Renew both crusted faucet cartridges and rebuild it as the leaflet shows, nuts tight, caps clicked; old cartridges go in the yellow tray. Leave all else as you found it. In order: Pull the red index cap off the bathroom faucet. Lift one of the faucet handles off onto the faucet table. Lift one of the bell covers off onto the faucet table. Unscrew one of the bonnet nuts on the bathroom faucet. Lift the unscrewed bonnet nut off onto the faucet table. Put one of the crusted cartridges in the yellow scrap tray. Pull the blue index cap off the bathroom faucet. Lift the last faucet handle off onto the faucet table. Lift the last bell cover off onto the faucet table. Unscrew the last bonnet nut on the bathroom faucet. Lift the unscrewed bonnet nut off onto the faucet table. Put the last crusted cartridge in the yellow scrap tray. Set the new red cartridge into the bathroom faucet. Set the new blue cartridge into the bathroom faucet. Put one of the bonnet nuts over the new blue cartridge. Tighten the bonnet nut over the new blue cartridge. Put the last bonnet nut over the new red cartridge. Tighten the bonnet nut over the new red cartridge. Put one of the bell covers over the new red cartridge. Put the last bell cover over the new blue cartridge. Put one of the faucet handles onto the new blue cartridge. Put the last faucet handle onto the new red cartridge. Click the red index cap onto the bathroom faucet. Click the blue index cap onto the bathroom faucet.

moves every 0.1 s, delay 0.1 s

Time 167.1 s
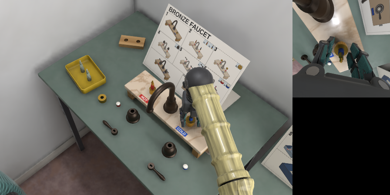C557 R538759397499600499599501510045e553712278

R499501500500449500500
R499500500500449500500
R499500500500450500500
R500500500500450500500
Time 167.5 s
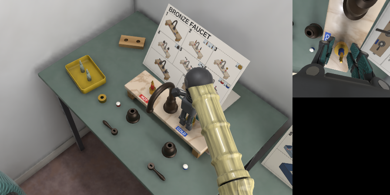C557 R537759397500600499564501577045e553711278

R500501500500449500500e500503500
R499501500500449500500
R499501500500449500500
R499499501500449500500
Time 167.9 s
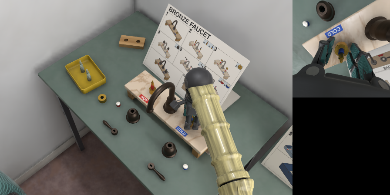C557 R538760397500600499493501600045e553712278

R499500500500450501500
R500501500500450501500
R500501500500453500500
R499501500500470500500
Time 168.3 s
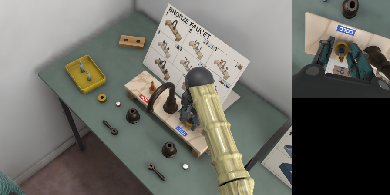C557 R538759397499600499426500567045e553712278

hold
hold
hold
R500500500500500500460
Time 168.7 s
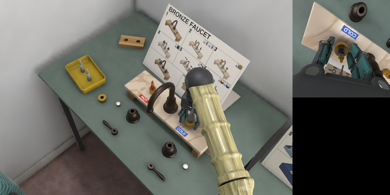C557 R538759397499600499415500553045e553712279

R499500500500500499460
R499500500500500499461
hold
R500500500500512500500
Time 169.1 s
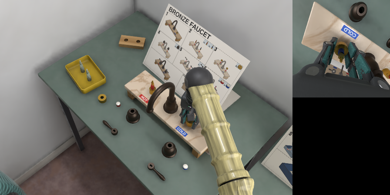C557 R537759397499600499415500553033e553712279

R500500500500532500500
R500501500500546500500e500501501
R500501500500550500500
R499501500500551500500
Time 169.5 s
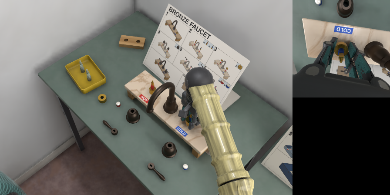C557 R537759397499600499452500588032e553712278

R499501500500551500500
R499501500500551500500
R499501500500551500500
R499501500500551500500e500501502
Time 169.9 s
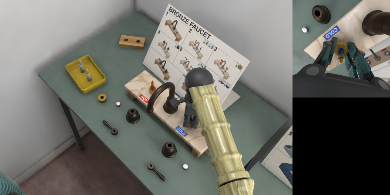C557 R537759397499600500527501596032e553711278

R499501500499551500500
R499501500499551500500
R499501500499551500500
R499501500499551500500
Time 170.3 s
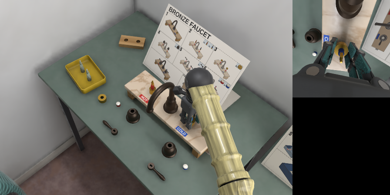C557 R537760397499600500586501550032e553712278

R499501500499551500500
R499501500499550500500e500500503
R499501500499550500500
R499501500500551500500
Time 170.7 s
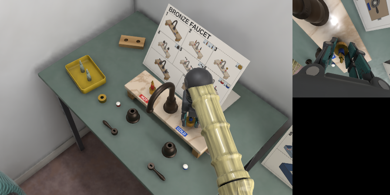C557 R537760397500600500595500467032e553712278

R499501500500551500500
R499501500500551500500
R499501500500551500500
R499500500500551500500e500500502
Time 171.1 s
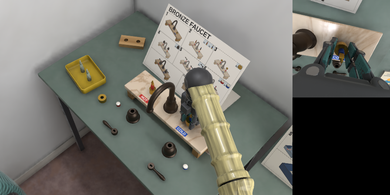C557 R537760397500600500553500415032e552711278

R499500500500551500500
R499500500500539500500
R499500500500519500500
hold
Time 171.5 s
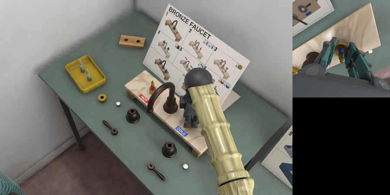C557 R537760397500600499492499400032e552711278

hold
R499500500500500500512
hold
hold
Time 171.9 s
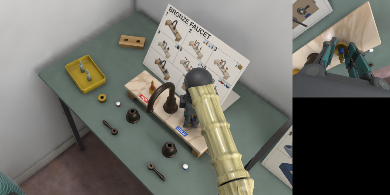C557 R537760397500600499491499400037e552711278

hold
R500501500500496500500
R500501500500478500500
R499501500500459500500
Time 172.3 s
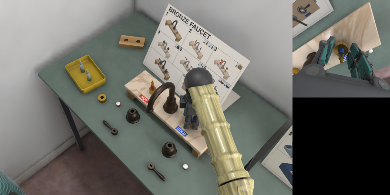C557 R537760397500600499497499400045e552711278

R499500500500451500500
R499500500500450500500
R499500500500449500500e500502502
R500501500500449500500
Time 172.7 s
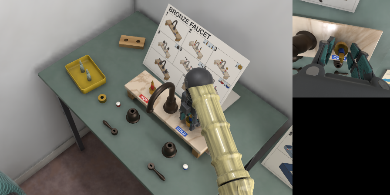C557 R537759397499600499572500431045e552711278

R500501500500449500500
R499501500500449500500
R499500500500449500500
R499500500500450500500
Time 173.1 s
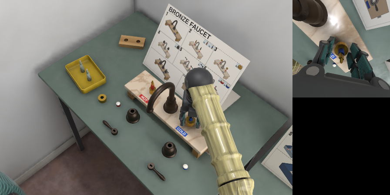C557 R537760397499600499600501491045e552711278

R500500500500450500500
R500501500500449500500
R499501500501449500500e500502500
R499500500501449500500
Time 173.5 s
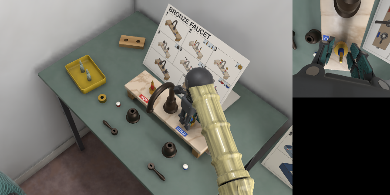C557 R538760397499600499578501563045e552711278

R500500500500449500500
R499501500500450500500
R499501501500450500500
R499500500500449500500e501504500
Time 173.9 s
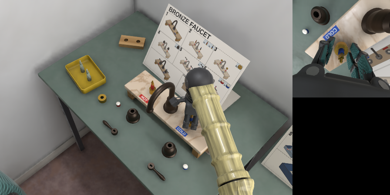C557 R537760397499600499512501599045e552711278

R499500500500449500500
R500502500500449500500
R500500500501449500500
R499500500500453500500
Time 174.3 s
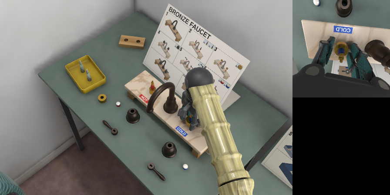C557 R538760397499600499439500579045e553712279

R499501500500471500500
R499501500500490500500
hold
hold
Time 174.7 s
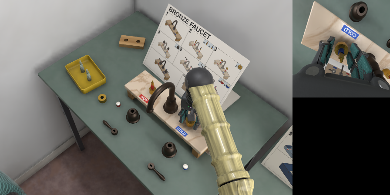C557 R538760397499600499415500553045e553712278

R499500500500500500460
R499501500500500500460
R500501500500500500460
R500501500500500500466
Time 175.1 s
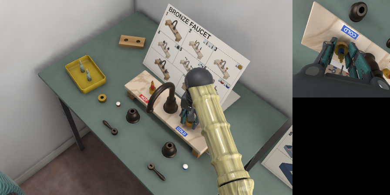C557 R537760397499600499415500553033e553712278

R500501500500504500500
R500501500500522500500
R500501500500541500500
R500501500500549500500
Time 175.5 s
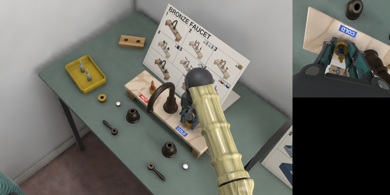C557 R537760397499600499429500570033e553712278

R500501500500551500500
R500501500500551500500
R499501500499551500500
R499501500499551500500e500500502
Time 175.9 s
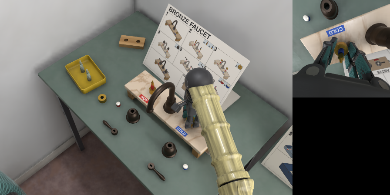C557 R537760397499600500507500600033e553711278

R499501500499551500500
R499501500499551500500
R499501500499551500500
R499501500499551500500
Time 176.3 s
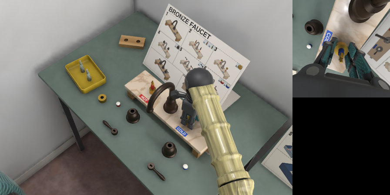C557 R537760397499600500568501573033e553712278

R499501500499551500500
R499501500499551500500e501502501
R499501500499551500500
R499501500500551500500
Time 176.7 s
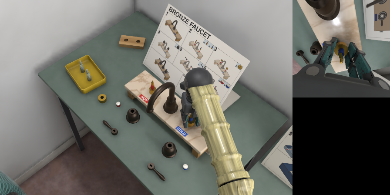C557 R537760397500600499600500505033e553712278

R499501500500551500500
R499501500500551500500
R499501500500550500500
R499501500500550500500
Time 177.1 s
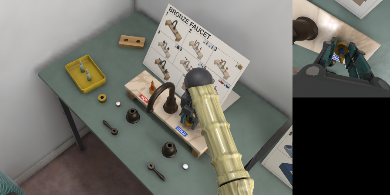C557 R537760397500600499575500434033e553711278

R499501500500551500500
R499501500500551500500
R499501500500547500500
R499501500500530500500
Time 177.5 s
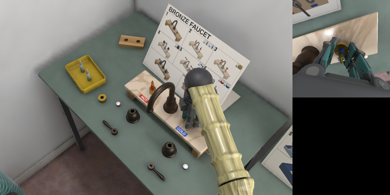C557 R537760397500600499501500400033e553711278

hold
hold
hold
R499501500500500500512
hold
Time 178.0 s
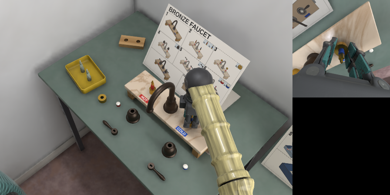C557 R537760397500600499491499400033e553711278

hold
hold
R499500500500488500500
R499500500500468500500e500503501
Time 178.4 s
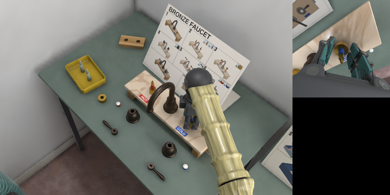C557 R537760397499600499491499400045e553711278

R500500500500454500500
R500501500500450500500
R499500501500449500500
R499500500500449500500
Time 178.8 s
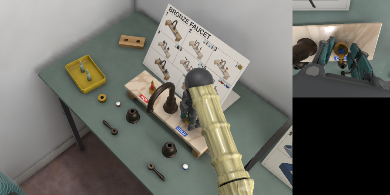C557 R537760397499600499549500413045e553711278

R499500500500449500500
R500501500500450500500
R500501500500450500500
R499501500500449500500e500502501
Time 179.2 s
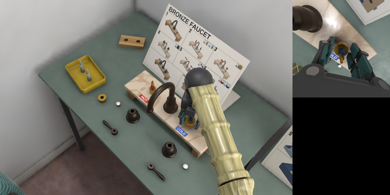C557 R537760397499600499598501481045e552711278

R499500500500449500500
R500501500500449500500
R500500500501449500500
R499501500501450500500
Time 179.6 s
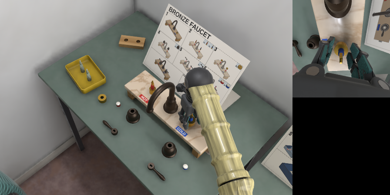C557 R538760397499600499588501547045e553712279

R499501500500450500500
R499500500500449500500
R499500500500449500500
R499500500500449500500e501504500
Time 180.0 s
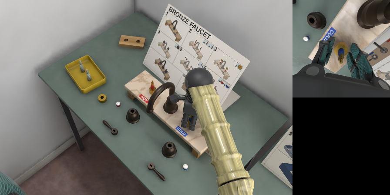C557 R537760397499600499521501598045e552711278

R500500500500449500500
R500502500500450500500
R499501500501450500500
R499500500500449500500
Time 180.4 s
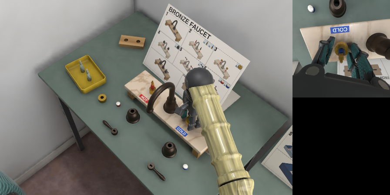C557 R538760397499600499456500590045e553712279

R499500500500460500500
R499501500500481500500
hold
hold
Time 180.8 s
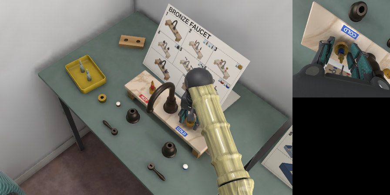C557 R537760397499600499415500553045e553712278

hold
R499500500500500500460
R499500500500500500460
R500500500500500500460
R500500500500500500466
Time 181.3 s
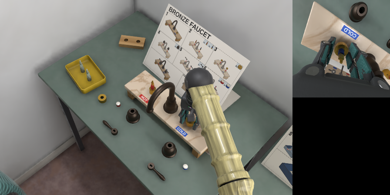C557 R537760397499600499415500553034e553712278

hold
hold
R500500500500511500500
R500500500500530500500
R500500500500543500500
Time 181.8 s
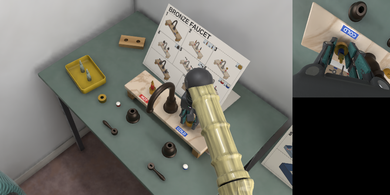C557 R537760397499600499422500563033e553712278

R500500500500547500500
R500500500500548500500
R500500500500548500500
R500500500500548500500e500501501
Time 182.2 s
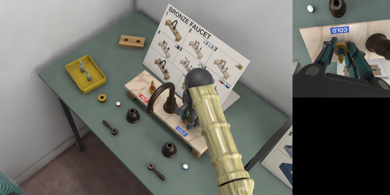C557 R537760397499600499473500596033e553712278

R500500500500548500500
R500500500499548500500
R500500500499548500500
R500500500499543500500
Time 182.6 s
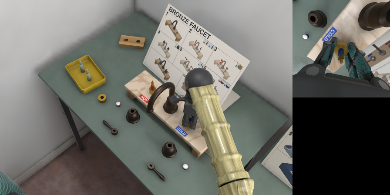C557 R537760397499600500542501591033e553712278

R500500500499535500500
R500500500499525500500
R499500500500496500500
hold
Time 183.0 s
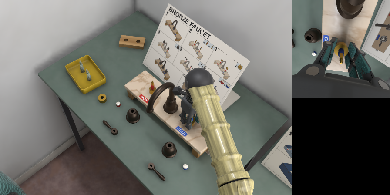C557 R537760397499600500582501557033e553711278

hold
hold
hold
R499501500500512500500
R499501500500522500500
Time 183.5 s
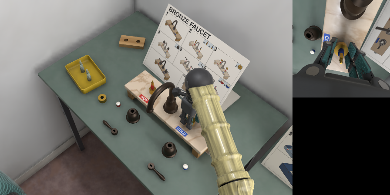C557 R537760397499600500575501566033e552711278

R499500500500516500500
hold
hold
hold
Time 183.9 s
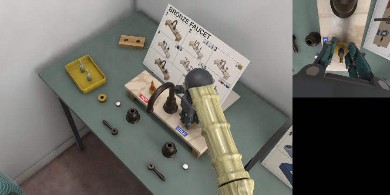C557 R537760397499600500587501549033e552711278

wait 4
R499500500500507500500
R499500500500512500500
R499500500500509500500
hold
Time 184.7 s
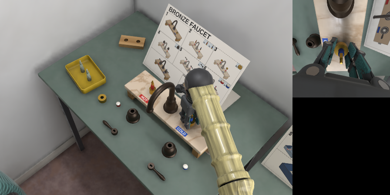C557 R537760397499600500591501541033e552711278

hold
R499500500500512500500
R499500500500523500500
R499500500500527500500
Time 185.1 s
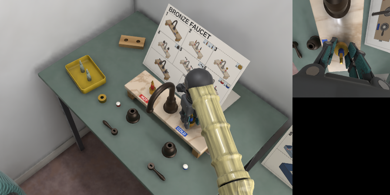C557 R537760397499600500595501532033e552711278

R499500500500527500500
R499500500500527500500
R499500500500527500500
R499500500499527501500
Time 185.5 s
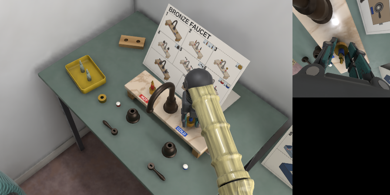C557 R537760397499600500599501486033e552711278

R499500500499527501500
R499500500500526501500e500501501
R499500500500526500500
R499500500500527500500
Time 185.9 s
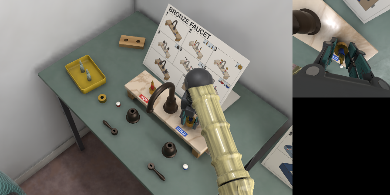C557 R537760397499600500588500452033e552711278

R499500500500527501500
R498500500500527501500
R498500500500527501500
R498500500500527501500
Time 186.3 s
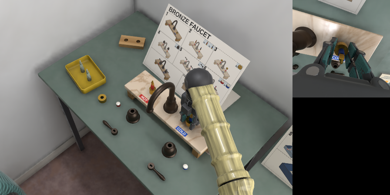C557 R537760397499600500562500421033e552710278

R498500500500526501500
R499500500500492500500
hold
hold
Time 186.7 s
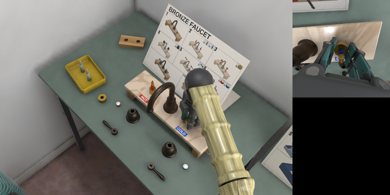C557 R537760397499600500545500411033e552710278

hold
hold
R499500500500511499500
R499500500500521499500
